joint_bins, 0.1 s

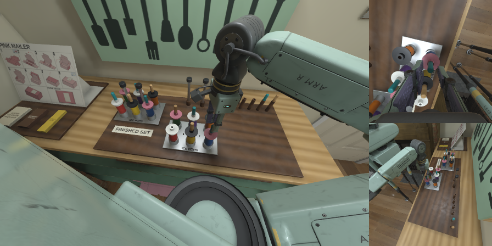R joints 64 110 -56 133 -52 99 -43, 500 55 183, 0 0 -100, -86 -52 0, 30. Torso joints 612. Base. Head 26 52. Camera 223 33 514, 55 27 -79, 44 -90 0

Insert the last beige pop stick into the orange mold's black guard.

128 127 126 120 125 132 120 63 128 128 128 128 128 128
